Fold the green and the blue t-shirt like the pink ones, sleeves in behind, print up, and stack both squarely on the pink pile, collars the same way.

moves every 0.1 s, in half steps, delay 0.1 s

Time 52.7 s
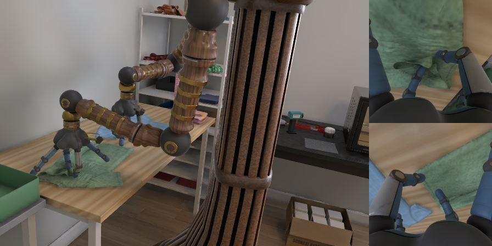C519 R440644604500600500400500495042t500469679i646500658m500531679r355500658e492566694 L400658536500600500561500421042t500531679i646500658m500469679r354500658e499607509

L512500496
hold
hold
hold
hold
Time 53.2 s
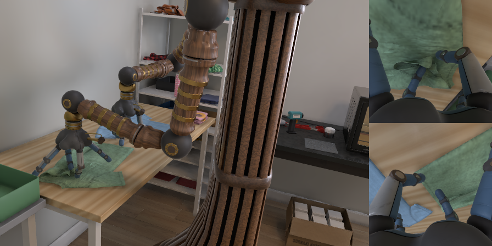C519 R440644604500600500400500495042t500469679i646500658m500531679r355500658e492566694 L402658536500600500561500421042t500531679i646500658m500469679r354500658e500608506

L502494498
L502488498
L502486498
L504488498
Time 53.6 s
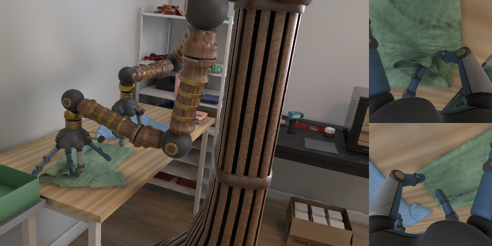C519 R440644604500600500400500495042t500469679i646500658m500531679r355500658e492566694 L402657536500600500561500421042t500531679i646500658m500469679r354500658e500608506

L508490496
L512492496
L516494496
L520496496
